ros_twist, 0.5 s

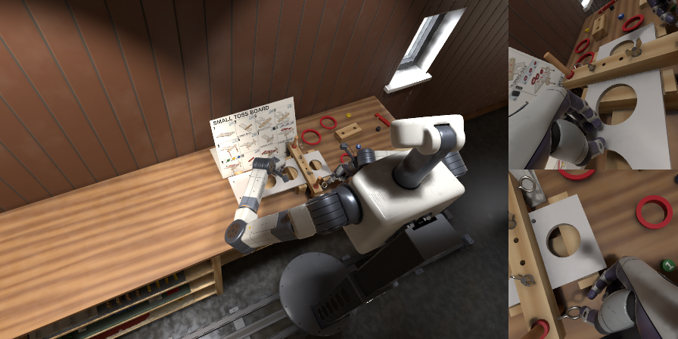R 343 -93 87, -11 70 -71, 57 -54 -62, 4, tips 17 33 124, 16 60 125, 7 44 75, -10 40 66, -22 39 59. L 480 111 80, 5 -10 -99, -49 86 -11, 13, tips 15 -33 124, 21 -61 126, 4 -61 125, -13 -62 122, -27 -64 109. Base. Camera -200 616 1362, 48 -27 -84, -40 -91 6

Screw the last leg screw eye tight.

right_twist: {linear: {x: 0.002, y: -0.001, z: 0.003}, angular: {x: 0.23, y: -1.47, z: 1.48}}
right_gripper: {position: 0.004}
right_thumb: {thumb_x: -0.002, thumb_y: -0.001, thumb_z: 0.000}
right_index: {index_x: 0.000, index_y: 0.000, index_z: 0.000}
right_middle: {middle_x: 0.000, middle_y: 0.000, middle_z: 0.000}
right_ring: {ring_x: 0.000, ring_y: 0.000, ring_z: 0.000}
right_little: {little_x: 0.000, little_y: 0.000, little_z: 0.000}
left_twist: {linear: {x: 0.000, y: 0.000, z: 0.000}, angular: {x: 0.00, y: 0.00, z: 0.00}}
left_gripper: {position: 0.028}
left_thumb: {thumb_x: 0.000, thumb_y: 0.000, thumb_z: 0.000}
left_index: {index_x: 0.000, index_y: 0.000, index_z: 0.000}
left_middle: {middle_x: 0.000, middle_y: 0.000, middle_z: 0.000}
left_ring: {ring_x: 0.000, ring_y: 0.000, ring_z: 0.000}
left_little: {little_x: 0.000, little_y: 0.000, little_z: 0.000}
cmd_vel: {linear: {x: 0.000, y: 0.000}, angular: {z: 0.000}}
